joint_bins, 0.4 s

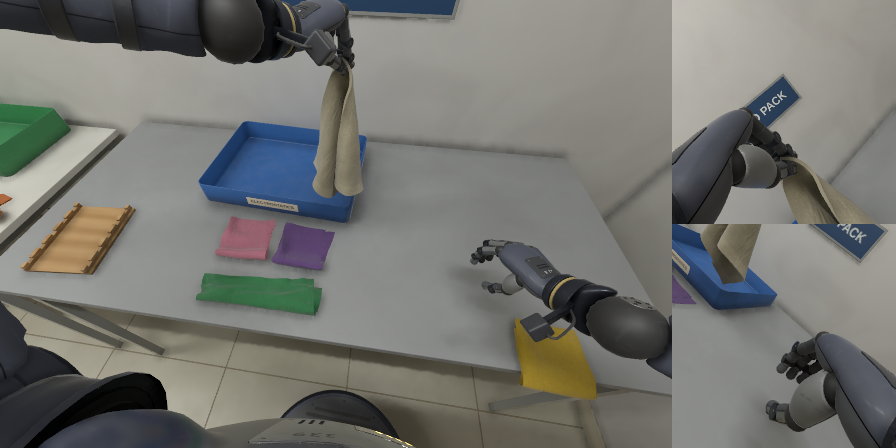R joints 68 84 -101 135 5 -29 78, 432 -235 149, 28 21 -94, 87 35 34, 36, tips 15 22 125, 21 72 125, 4 72 125, -13 73 122, -28 75 109. L joints -42 141 49 111 37 -27 94, 621 87 444, 52 -25 -82, -73 36 -58, 0, tips 16 -40 125, 23 -53 126, 4 -50 125, -13 -46 121, -28 -49 109. Torso joints 788. Base. Head 10 52. Camera 124 13 642, 60 11 -79, 17 -98 0

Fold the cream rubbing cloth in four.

128 128 128 128 128 128 128 94 128 128 128 128 128 128 128 128 128 128 128 128 128 128 128 101 145 155 135 108 115 141 1 128 128 128 128 128 128 128 128 128 128 128 128 128 128 128 128 128 128 128 128 128
